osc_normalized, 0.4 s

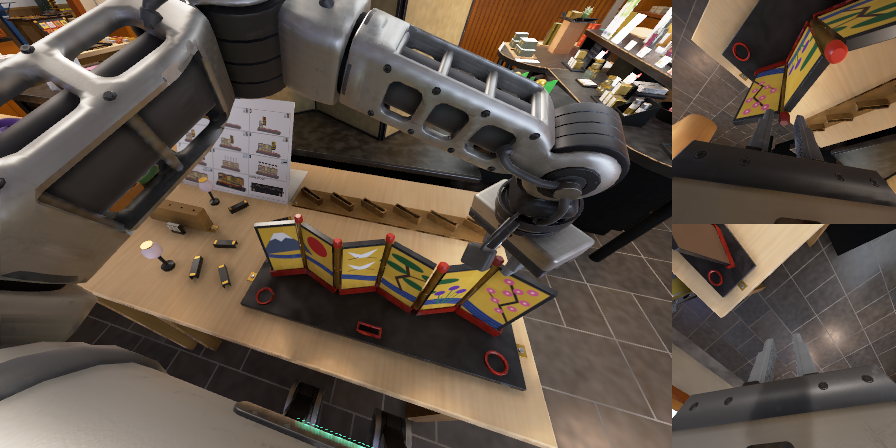R 390 -430 262, 0 0 -100, 91 -42 0, 24. L 374 -171 209, 21 -26 -94, 80 60 1, 29. Base. Head 16 48. Camera 116 22 505, 64 18 -74, 28 -96 0

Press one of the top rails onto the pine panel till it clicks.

[0.000, 0.000, 0.000, 0.000, 0.000, 0.000, 0.55, -0.003, 0.023, 0.142, 0.006, 0.002, 0.035, 0.47, 0.000, 0.000, 0.000, 0.000, 0.000]
